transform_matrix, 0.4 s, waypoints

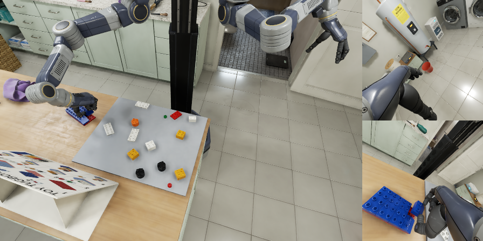R 422 -401 47, -2 2 -100, -82 57 3, 15, tips 17 25 107, 17 66 108, 6 44 65, -10 42 58, -22 41 52. L 242 589 261, 0 0 -100, -62 -78 -1, 96, tips 15 12 123, 21 -106 124, 4 -106 125, -13 -107 122, -28 -104 102. Base. Camera 1008 10 702, -65 0 -76, -3 100 2
right matrix: -0.572 -0.820 -0.023 0.422 -0.820 0.572 0.018 -0.401 -0.001 0.029 -1.000 0.047; gripper: 0.015; thumb: 0.017 0.025 0.107; index: 0.017 0.066 0.108; middle: 0.006 0.044 0.065; ring: -0.010 0.042 0.058; little: -0.022 0.041 0.052
left matrix: 0.783 -0.623 0.004 0.242 -0.623 -0.783 0.004 0.589 0.001 -0.005 -1.000 0.261; gripper: 0.096; thumb: 0.015 0.012 0.123; index: 0.021 -0.106 0.124; middle: 0.004 -0.106 0.125; ring: -0.013 -0.107 0.122; little: -0.028 -0.104 0.102
base: 0.000 0.000 0.000

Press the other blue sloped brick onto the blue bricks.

right matrix: -0.560 -0.828 -0.023 0.422 -0.829 0.560 0.015 -0.402 0.001 0.027 -1.000 0.044; gripper: 0.000; thumb: 0.017 0.029 0.105; index: 0.018 0.061 0.106; little: -0.021 0.040 0.052
left matrix: 0.783 -0.623 0.004 0.242 -0.623 -0.783 0.003 0.589 0.001 -0.005 -1.000 0.261
